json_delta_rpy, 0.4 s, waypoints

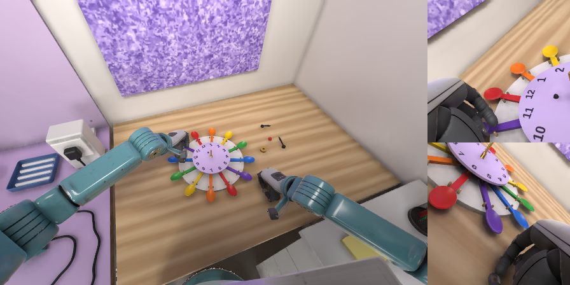R 370 -223 -4, 1 0 -100, 99 14 1, 5, tips 18 32 106, 19 59 108, 7 45 63. L 547 25 26, -2 -24 -97, -96 27 -5, 18, tips 17 -24 107, 17 -70 108, 7 -44 74. Base. Head -9 51. Camera 136 -12 578, 62 -10 -78, -15 -99 0

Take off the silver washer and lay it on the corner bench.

{"right": {"position": {"x": 0.7, "y": -0.1, "z": 7.2}, "rotation": {"roll": 0.0, "pitch": 0.1, "yaw": 0.0}, "grip": 0.23, "thumb": {"thumb_x": -1.0, "thumb_y": -12.5, "thumb_z": 0.4}, "index": {"index_x": -2.0, "index_y": 14.4, "index_z": -0.1}, "middle": {"middle_x": 0.0, "middle_y": -0.5, "middle_z": 5.0}}, "left": {"position": {"x": -3.6, "y": -3.5, "z": -2.7}, "rotation": {"roll": -1.2, "pitch": 1.0, "yaw": 0.0}, "grip": 0.27, "thumb": {"thumb_x": -1.0, "thumb_y": 4.5, "thumb_z": -0.3}, "index": {"index_x": -0.8, "index_y": -4.4, "index_z": -0.5}, "middle": {"middle_x": -0.1, "middle_y": -0.3, "middle_z": -0.3}}, "base": {"forward": 0.0, "left": -0.1, "turn_left": 0.0}}
